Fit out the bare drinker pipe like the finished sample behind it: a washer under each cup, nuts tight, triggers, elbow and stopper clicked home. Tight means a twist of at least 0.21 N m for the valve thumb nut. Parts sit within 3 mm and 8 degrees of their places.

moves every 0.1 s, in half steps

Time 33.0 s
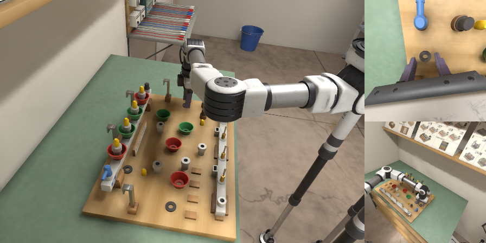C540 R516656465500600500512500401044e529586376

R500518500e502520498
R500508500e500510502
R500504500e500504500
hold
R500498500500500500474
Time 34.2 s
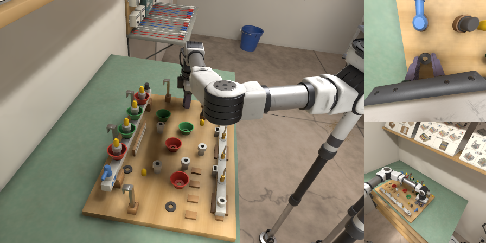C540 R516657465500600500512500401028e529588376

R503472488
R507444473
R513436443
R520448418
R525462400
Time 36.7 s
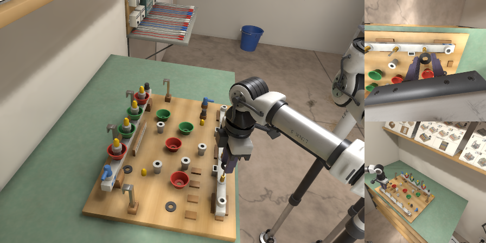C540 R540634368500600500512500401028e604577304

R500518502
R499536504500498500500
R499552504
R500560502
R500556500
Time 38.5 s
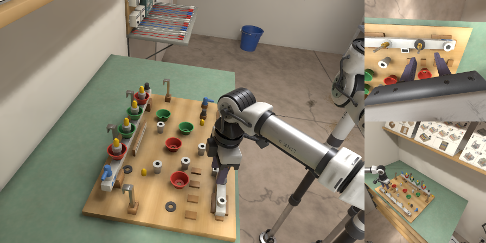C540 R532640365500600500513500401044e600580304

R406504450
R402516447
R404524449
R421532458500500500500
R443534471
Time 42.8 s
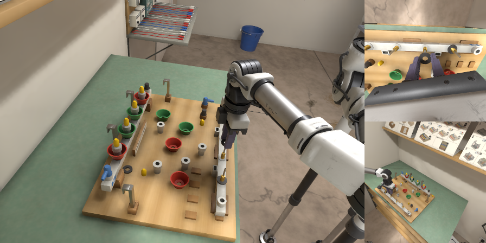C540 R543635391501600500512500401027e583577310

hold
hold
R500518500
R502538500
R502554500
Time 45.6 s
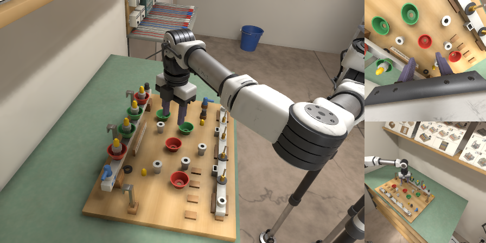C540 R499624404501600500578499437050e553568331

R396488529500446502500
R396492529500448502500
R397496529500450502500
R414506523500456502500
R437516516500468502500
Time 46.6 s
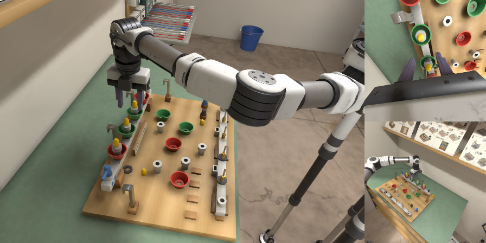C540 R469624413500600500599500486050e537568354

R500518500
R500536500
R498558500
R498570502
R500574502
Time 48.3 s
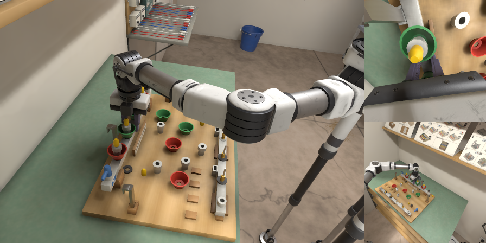C540 R469646413500600500599500486026e537579353

hold
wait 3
R500484500
R496470499
R482464502
R465472506
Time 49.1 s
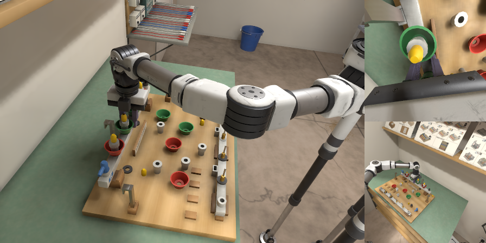C540 R466641413500600500599500486026e536577354

R453482508
R445490507
R443494507
R445498507
R449506508
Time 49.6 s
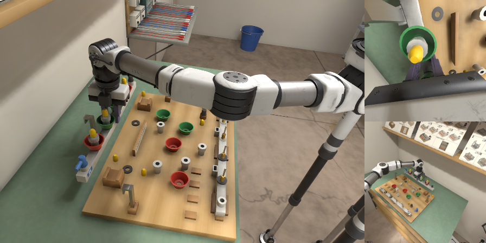C540 R452640415501600501599499486026e531578369

R457514507
R475530503
R492546501
R500554500
R500554500
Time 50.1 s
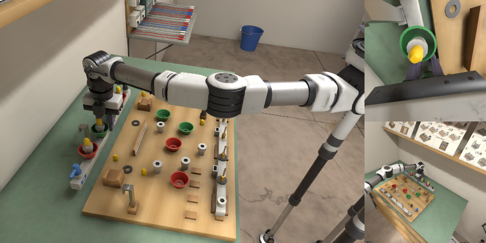C540 R447651416500600500599500486026e529584377

R500544500
R500532500
R500518500
R502510500
hold
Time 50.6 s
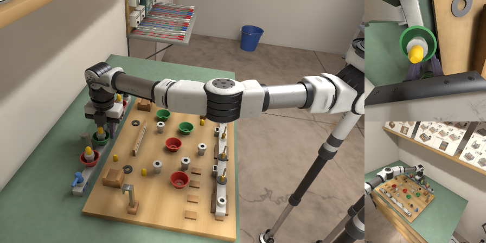C540 R447659416500600500599500486026e529588379

R500500498500500500518
hold
R500500500
hold
hold
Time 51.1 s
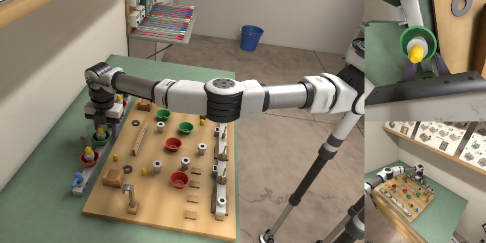C540 R447659416500600500599500486044e529588379

hold
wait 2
R500470500
R500438500
R500410498
R503404494
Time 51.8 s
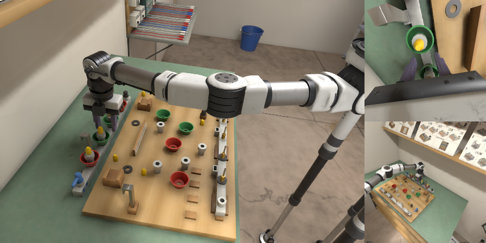C540 R447647416500600500599500486044e529582377

R513412479
R527432461
R540462437
R550494422
R553518416e543512397
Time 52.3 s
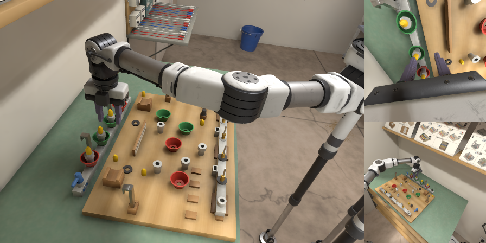C540 R455633403500600500599500486044e534574359

R555532416e549516403
R555540418e552516412
R552544420e550520422
R540544437
R528542455
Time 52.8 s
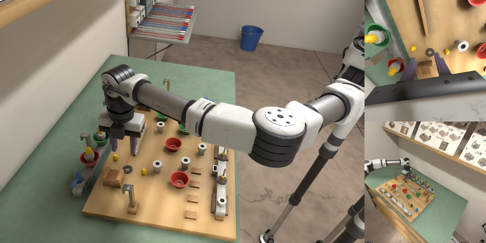C540 R468643383500600500599500486044e547578337

R515528478
hold
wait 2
R500500500
hold
R500500498
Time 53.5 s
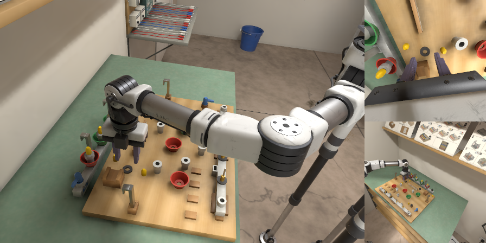C540 R470646380500600500599500486044e549580335

hold
hold
hold
R500518500
R498536500
R498544502
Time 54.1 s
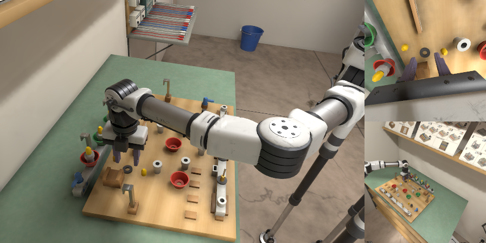C540 R470650380500600500599500486044e549582335

R500540500
R500532500
R500522500
hold
R500502500
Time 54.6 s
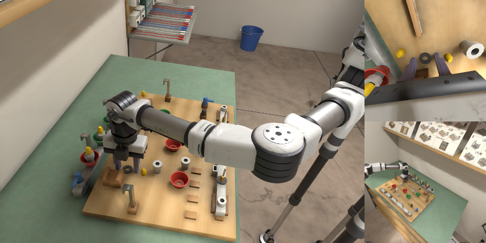C540 R470657380500600500599500486044e548585336

R500500500500500500474
hold
hold
hold
hold
hold
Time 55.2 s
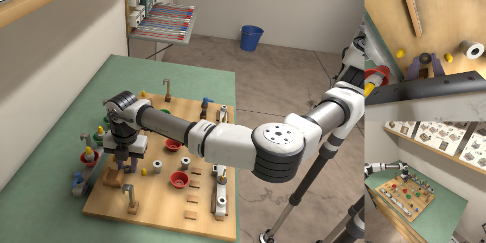C540 R470657380500600500599500486029e548585336

hold
hold
R511472505
R525444511
R548436522
R571446531
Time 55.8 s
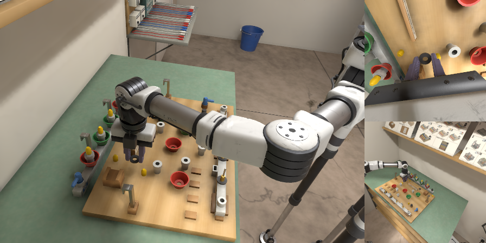C540 R477647383500600500599500486029e551580332

R586460539
R591470542
R593476542
R593478542
R593480542
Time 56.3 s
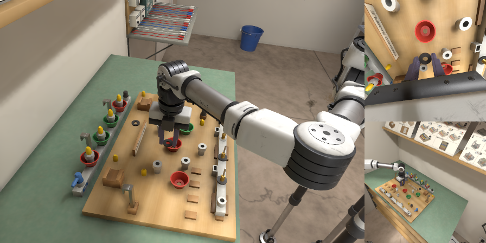C540 R502639394500600500599500486029e559574325

R593482544e520496482
R593482544e516492488
R595482544e511490491
R595480544
R593482544
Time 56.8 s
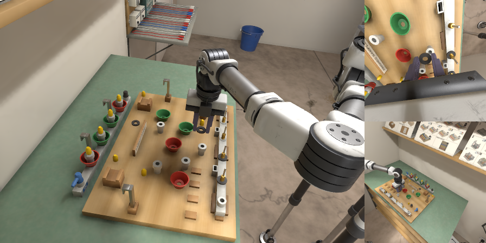C540 R527634405500600500599500486029e563571322

R593486544
R591490542
R574502534
R551514525
R525512513
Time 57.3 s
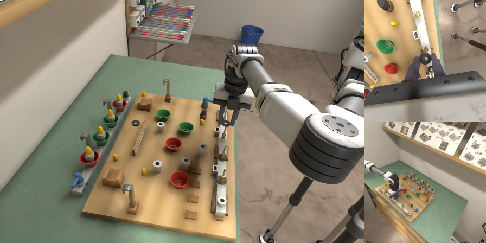C540 R546635413501600500599499486029e561569324

hold
R500500500
hold
R500504500
R500518500
R500536498
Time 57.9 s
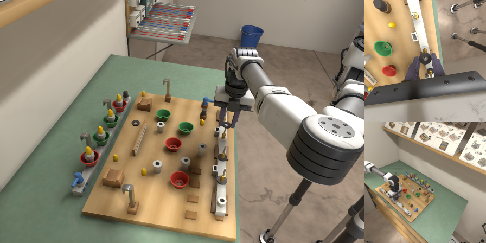C540 R546637413501600500599499486029e560570324

R500552498
R500560500
R500554500
R500542500500500500510
R500524500
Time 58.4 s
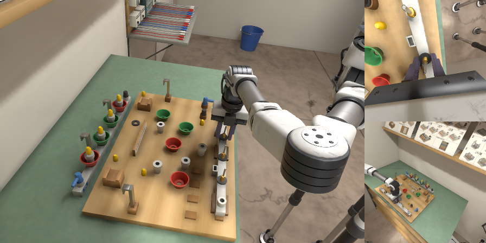C540 R546650413501600500599499486029e559577325

hold
hold
hold
hold
R500468500
R500438500
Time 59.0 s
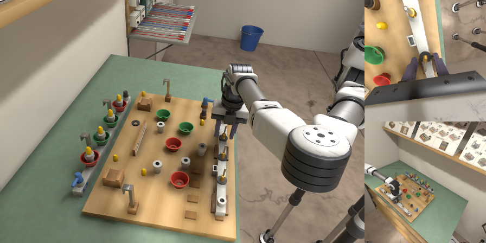C540 R546646413501600500599499486039e559576325

R498422500e509468493
R494424499500498500505e509470495
R475444505500496500500
R450468514500492500500
R423490520500488500500
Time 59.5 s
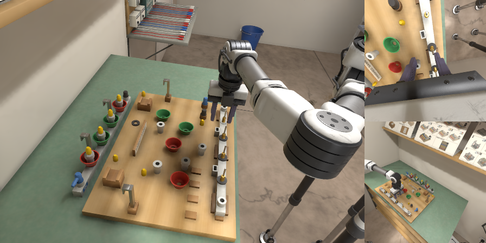C540 R539632415501600500600499490044e559569326

R404504524500486500500
R398512525500486500500
R398516525500486500500
R398516525500486502500
R398518525500484502500
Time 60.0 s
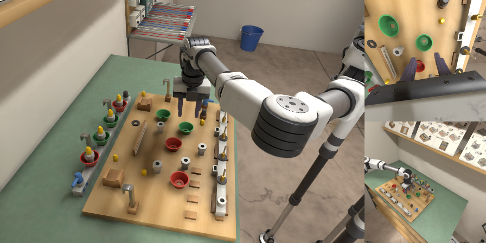C540 R512635422501600500600499503044e548570337

R396518525500484502500
R396518525500486502500
R398518525500486502500
R398520527500486502500
R398522525500484502500
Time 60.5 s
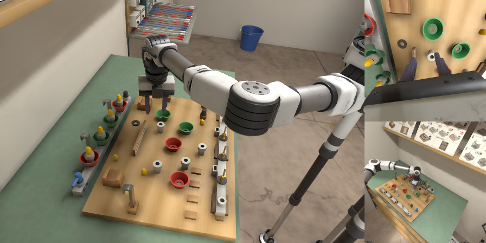C540 R485640429501600500599499517044e537574353

R402526524502486502500
R419530520502488502500
R442532515500492502500
R469520508
R490508503500498502500
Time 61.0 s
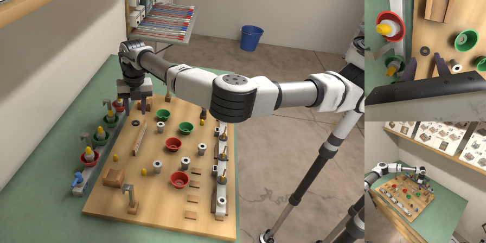C540 R469646433501600500597499525044e531579368

hold
hold
R500518500
R500536500
R500544500
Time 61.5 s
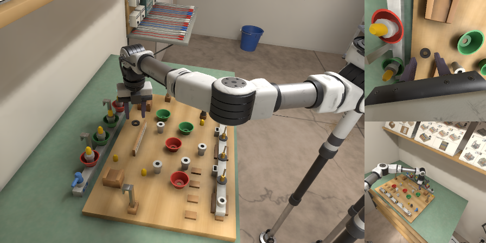C540 R469651433500600500597500525044e531581368

R500540500
R500532500
R500520502
R500510502
hold
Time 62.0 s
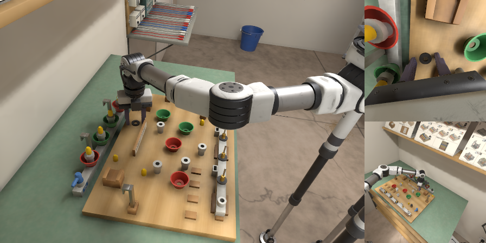C540 R469657433500600500597500525044e531584369

hold
R500500498500500500474
hold
hold
hold
hold
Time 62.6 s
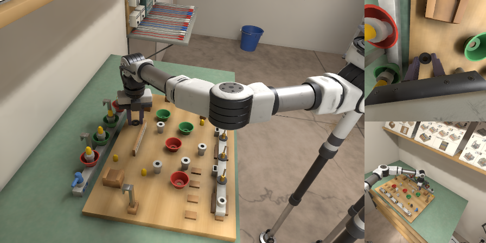C540 R469657433500600500597500525029e531584368

hold
hold
hold
R506466501
R518434502
R540422501e513464463
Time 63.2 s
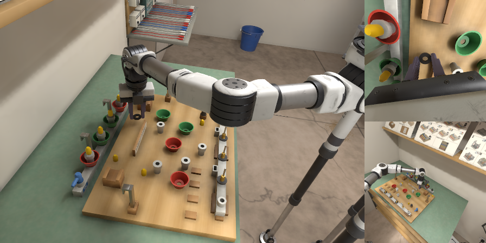C540 R472648433500600500597500525028e531581367

R564430500500500500500
R580446502
R594462504
R600476505
R604484503
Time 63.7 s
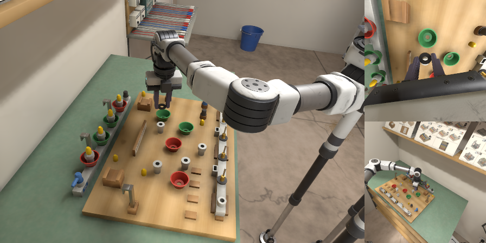C540 R495637434499600500597501525028e537573354

R604486503
R604488505
R604488505
R604490505
R604490503
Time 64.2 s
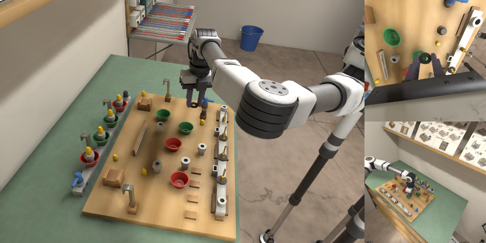C540 R523634434499600500597501525028e541569346

R606490505e510492485
R606492505e505498495
R600498505
R580508504
R556518503
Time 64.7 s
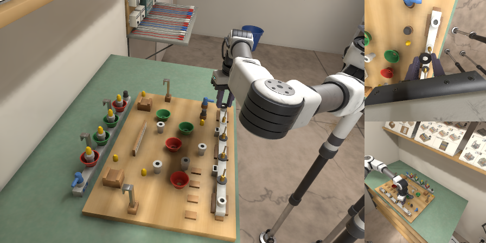C540 R547634435500600500597500525028e543567345

R528514502
hold
R502500500
hold
R500504500
R498518500
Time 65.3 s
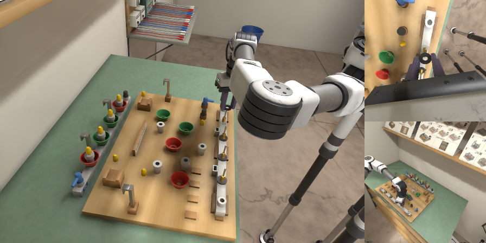C540 R549635435500600500597500525028e542568345

R498536500
R498552500
R500560500
R500554500
R500540500500500500511
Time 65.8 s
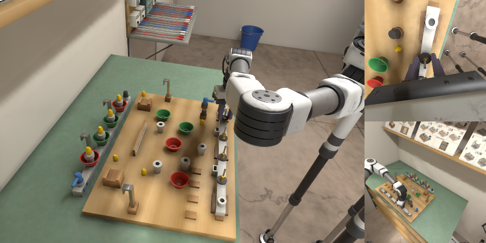C540 R549648435501600500597500525028e541574346

R500522498
hold
hold
hold
hold
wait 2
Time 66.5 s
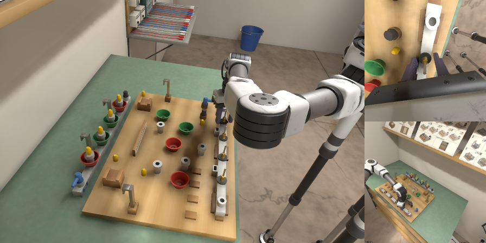C540 R549651435500600500597500525039e541575346

R500466502
R500430500500500500530
R495408489
R487408478
R470428452e541476451
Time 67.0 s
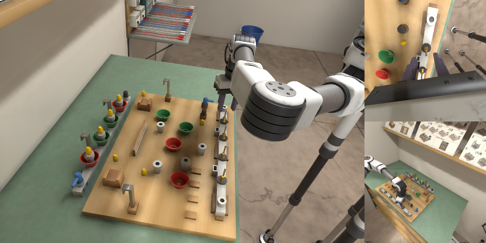C540 R548634433500600500597500525042e544566343

R455458426
R447488411
R446508404
R444520404
R444526404
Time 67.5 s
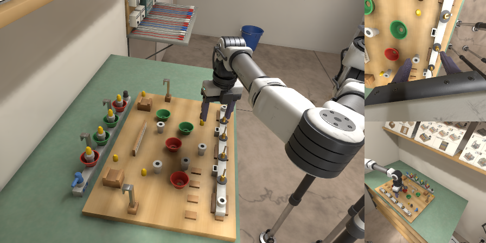C540 R535630411501600500597499525069e561568324

R443528406
R445528406
R445528406
R445528406
R445532406
